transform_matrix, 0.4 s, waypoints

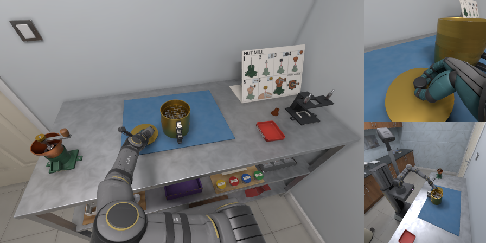R 553 212 35, 62 31 -72, 45 -89 0, 21, tips 13 23 104, 18 58 105, 4 56 104. Base. Head -13 46. Camera 17 141 648, 67 -16 -72, -23 -97 0
matrix: 0.645 0.447 0.620 0.553 0.323 -0.894 0.309 0.212 0.693 0.000 -0.721 0.035; gripper: 0.021; thumb: 0.013 0.023 0.104; index: 0.018 0.058 0.105; middle: 0.004 0.056 0.104
base: 0.000 0.000 0.000
head: -0.228 0.811

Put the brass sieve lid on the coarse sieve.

matrix: 0.648 0.447 0.617 0.554 0.322 -0.894 0.310 0.211 0.691 -0.003 -0.723 0.045; gripper: 0.006; thumb: 0.014 0.037 0.100; index: 0.017 0.046 0.102; middle: 0.003 0.054 0.105
base: 0.001 0.000 0.000
